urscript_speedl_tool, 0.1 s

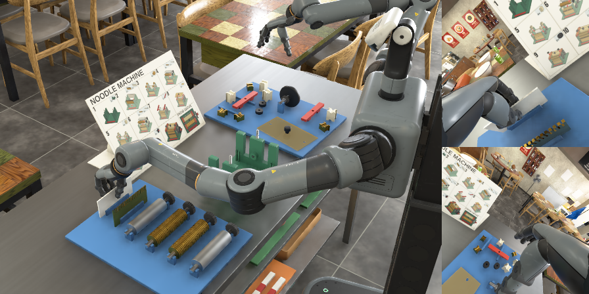R 186 870 1778, 0 100 0, -76 0 65, 96, tips 17 -13 122, 29 106 123, 6 107 125, -18 107 121. L -318 1108 1288, 0 100 0, 82 0 -57, 0, tips 16 -39 123, 24 -53 123, 6 -53 124, -13 -53 121. Base. Camera 1172, 0 59 81, 100 0 0

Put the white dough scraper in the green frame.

speedl(in_tool([0.000, 0.000, 0.000, 0.00, 0.00, 0.00]), a=5) # right
rq_move(0) # right
set_thumb([0.000, 0.000, 0.000]) # right
set_index([0.000, 0.000, 0.000]) # right
set_middle([0.000, 0.000, 0.000]) # right
set_ring([0.000, 0.000, 0.000]) # right
speedl(in_tool([0.000, 0.002, -0.131, 0.00, 0.00, 0.00]), a=5) # left
rq_move(253) # left
set_thumb([0.000, 0.000, 0.000]) # left
set_index([0.000, 0.000, 0.000]) # left
set_middle([0.000, 0.000, 0.000]) # left
set_ring([0.000, 0.000, 0.000]) # left
set_base([0.000, 0.000, 0.00])
